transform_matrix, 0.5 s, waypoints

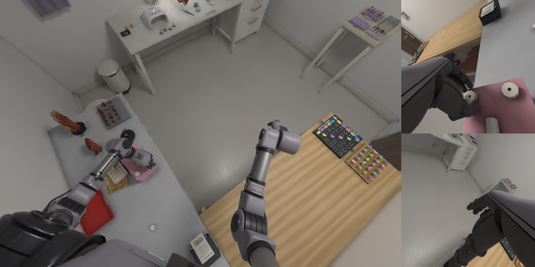R 597 -185 315, 0 0 -100, 100 0 0, 96, tips 15 -12 123, 26 105 124, 5 106 125, -16 106 122, -40 102 103. L 250 369 133, 2 1 -100, -1 100 1, 32, tips 15 -23 125, 23 -70 125, 5 -70 125, -11 -40 66, -27 -38 60. Base. Camera 212 21 1052, 34 14 -93, 38 -93 0
right matrix: 0.000 1.000 0.001 0.597 1.000 0.000 -0.001 -0.185 -0.001 0.001 -1.000 0.315; gripper: 0.096; thumb: 0.015 -0.012 0.123; index: 0.026 0.105 0.124; middle: 0.005 0.106 0.125; ring: -0.016 0.106 0.122; little: -0.040 0.102 0.103
left matrix: -1.000 -0.010 0.016 0.250 -0.010 1.000 0.006 0.369 -0.016 0.006 -1.000 0.133; gripper: 0.032; thumb: 0.015 -0.023 0.125; index: 0.023 -0.070 0.125; middle: 0.005 -0.070 0.125; ring: -0.011 -0.040 0.066; little: -0.027 -0.038 0.060
base: 0.000 0.000 0.000

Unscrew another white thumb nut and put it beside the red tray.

right matrix: 0.000 1.000 0.000 0.597 1.000 0.000 0.000 -0.185 0.000 0.000 -1.000 0.315
left matrix: -0.587 0.809 0.003 0.249 0.809 0.587 0.004 0.370 0.002 0.005 -1.000 0.133; gripper: 0.033; index: 0.022 -0.071 0.126; middle: 0.005 -0.071 0.125; ring: -0.012 -0.040 0.065; little: -0.027 -0.037 0.060
